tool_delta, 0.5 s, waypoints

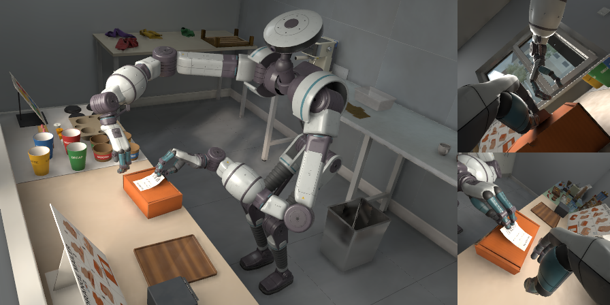R -351 897 1445, -8 99 12, 58 14 -80, 48, tips 21 24 153, 30 92 154, 6 92 154. L -186 928 1451, -69 53 -49, 49 84 21, 0, tips 22 -49 152, 29 -66 154, 6 -64 154. Base. Camera 1784, 5 48 87, 99 -11 0

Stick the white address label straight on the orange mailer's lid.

R555551513500500500499t500500500i499500500 L500500500500500500500t501492498i500506498m500503499 B500500500
